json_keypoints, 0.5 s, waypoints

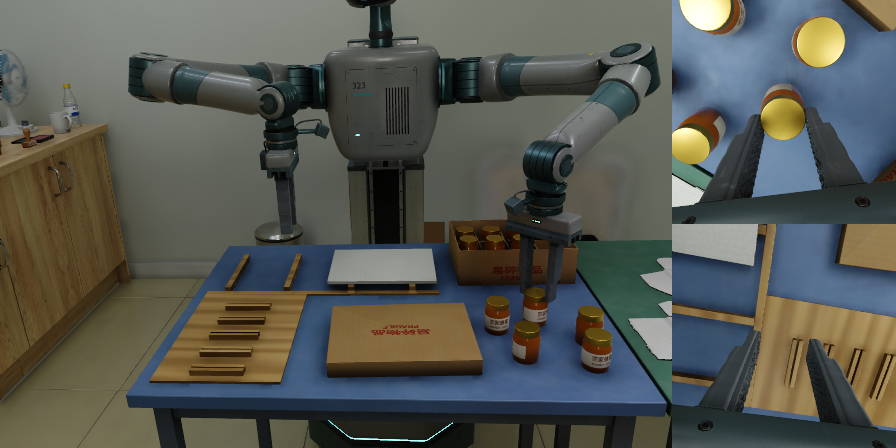R 545 -187 185, 0 0 -100, 100 4 0, 47. L 632 316 71, 0 0 -100, -68 -73 1, 43. Base. Camera 1677 62 603, -93 -12 -35, -11 99 -5
{"right": {"points": [545.1, -186.7, 305.1, 511.7, -188.0, 185.1, 578.8, -185.3, 185.1]}, "left": {"points": [632.6, 315.9, 190.9, 610.7, 292.7, 71.0, 653.3, 338.5, 70.7]}, "base": [0.0, 0.0, 0.000]}

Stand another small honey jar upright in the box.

{"right": {"points": [544.6, -187.0, 305.4, 511.3, -188.3, 185.4, 578.4, -185.6, 185.5]}, "left": {"points": [601.6, 301.4, 296.1, 584.2, 282.7, 176.2, 618.5, 319.6, 176.0]}, "base": [-0.2, -0.2, 0.000]}
